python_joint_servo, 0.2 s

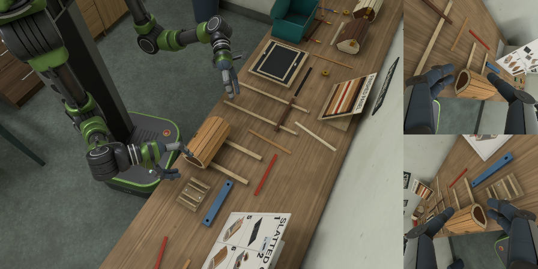R joints 43 -5 129 -102 87 -75, 487 -332 971, 66 25 -71, -42 -66 -63, 59, tips 0 -39 145, 12 37 146, -12 38 147. L joints -9 8 114 67 -70 108, 575 -21 970, 44 -56 -70, 1 -78 63, 60, tips 0 39 145, 12 -38 147, -12 -38 146. Torso joints 562. Camera 688 -661 1776, -18 48 -86, 96 28 -5
right.servo_j([0.751, -0.086, 2.245, -1.772, 1.521, -1.307])
right.gripper.move(0.059)
right.move_thumb(0.000, -0.039, 0.145)
right.move_index(0.012, 0.037, 0.146)
right.move_middle(-0.012, 0.038, 0.147)
left.servo_j([-0.154, 0.135, 1.984, 1.171, -1.224, 1.881])
left.gripper.move(0.060)
left.move_thumb(0.000, 0.039, 0.145)
left.move_index(0.012, -0.038, 0.147)
left.move_middle(-0.012, -0.038, 0.146)
torso.move(0.562)

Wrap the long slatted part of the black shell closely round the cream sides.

finish()
